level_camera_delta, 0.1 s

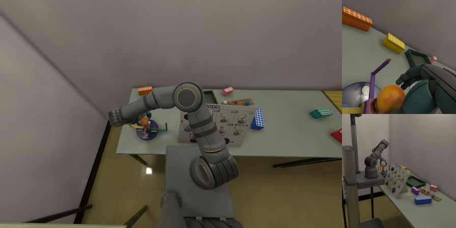R -163 609 322, -1 100 0, 67 0 74, 59, tips 12 3 105, 18 74 106, 3 75 106. Base. Camera 753, 0 86 52, 100 0 0

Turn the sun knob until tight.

R501500500500433500501t500500500i500500500m500500500 B500500500
